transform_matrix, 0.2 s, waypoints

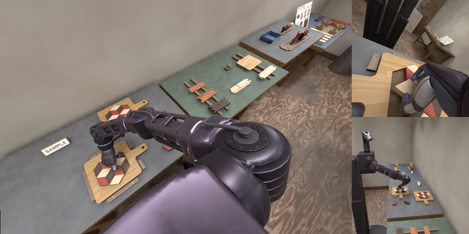R 406 80 40, -3 -5 -100, -84 54 0, 21, tips 14 15 91, 14 61 92, 5 37 53, -8 34 48, -18 34 44. Base. Head -40 57. Camera 105 -45 704, 41 -35 -84, -64 -77 0
matrix: -0.540 -0.841 -0.032 0.406 -0.840 0.541 -0.048 0.080 0.058 0.001 -0.998 0.040; gripper: 0.021; thumb: 0.014 0.015 0.091; index: 0.014 0.061 0.092; middle: 0.005 0.037 0.053; ring: -0.008 0.034 0.048; little: -0.018 0.034 0.044
base: 0.000 0.000 0.000
head: -0.698 1.002

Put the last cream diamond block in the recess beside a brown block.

matrix: -0.540 -0.841 -0.031 0.406 -0.840 0.541 -0.048 0.083 0.057 0.000 -0.998 0.038; gripper: 0.006; thumb: 0.014 0.022 0.089; index: 0.015 0.052 0.089; ring: -0.008 0.035 0.048
head: -0.697 1.001
